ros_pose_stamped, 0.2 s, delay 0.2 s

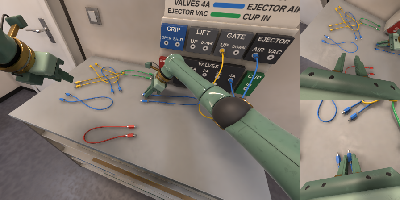R 659 17 842, 3 57 -82, 100 -7 -1, 12. L 504 270 1054, 58 -6 -82, -10 -100 0, 28. Base. Head 0 46. Camera 184 0 1286, 69 0 -72, 0 -100 0
right_pose: {position: {x: 0.6592, y: 0.0166, z: 0.8418}, orientation: {x: -0.698, y: -0.651, z: -0.217, w: 0.206}}
right_gripper: {position: 0.0121}
left_pose: {position: {x: 0.5036, y: 0.2703, z: 1.0535}, orientation: {x: 0.952, y: -0.047, z: 0.303, w: 0.014}}
left_gripper: {position: 0.0285}
base: {forward: 0.0000, left: 0.0000, turn_left: 0.000}
head: {pan: 0.000, tilt: 0.803}

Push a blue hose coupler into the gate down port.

right_pose: {position: {x: 0.6549, y: 0.0144, z: 0.9366}, orientation: {x: -0.724, y: -0.612, z: -0.245, w: 0.207}}
right_gripper: {position: 0.0000}
left_pose: {position: {x: 0.5033, y: 0.2700, z: 1.0538}, orientation: {x: 0.952, y: -0.047, z: 0.303, w: 0.014}}
head: {pan: 0.000, tilt: 0.801}
